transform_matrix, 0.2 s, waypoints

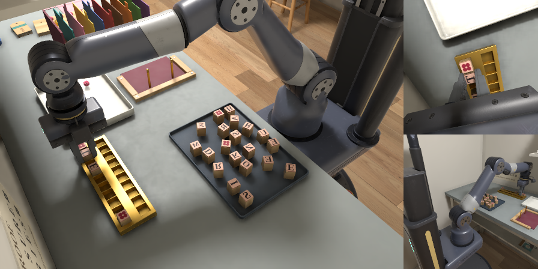R 642 -94 829, 0 0 -100, -100 1 0, 19. Base. Camera 706 423 1390, -39 -55 -74, -82 58 0
matrix: -0.009 -1.000 0.004 0.642 -1.000 0.009 0.004 -0.094 -0.004 -0.004 -1.000 0.829; gripper: 0.019
base: 0.000 0.000 0.000

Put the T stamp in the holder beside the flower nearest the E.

matrix: -0.009 -1.000 0.003 0.642 -1.000 0.009 0.005 -0.094 -0.005 -0.003 -1.000 0.828; gripper: 0.034
